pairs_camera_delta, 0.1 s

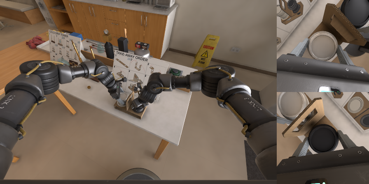R -1 78 770, -24 32 92, 82 -44 37, 84. L -112 37 805, 36 58 74, 8 77 -64, 84. Base. Head 0 50. Camera 734, 0 -64 -77

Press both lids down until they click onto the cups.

R: position x=+0 y=-7 z=-8 rotation rx=+0.1 ry=+0.0 rz=+0.0 grip=-3 | L: position x=+0 y=-7 z=-8 rotation rx=+0.2 ry=+0.1 rz=-0.1 grip=-2 | base forward=+0 left=+0 turn_left=+0.0 | head pan=+0.2 tilt=+0.0
